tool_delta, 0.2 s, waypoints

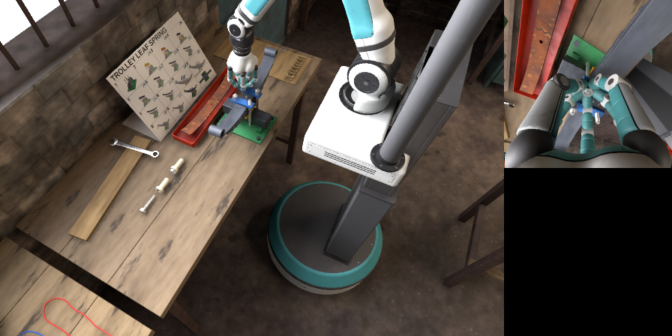R -36 902 932, 0 100 0, 62 0 -79, 13, tips 0 -15 145, 14 -5 145, 9 12 146, -9 11 145, -14 -5 145. Base. Camera 1923, 0 85 53, 100 0 0

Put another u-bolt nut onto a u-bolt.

R501500501500500552487t501509495i487506492m495487493r507492494l511502494 B500500500
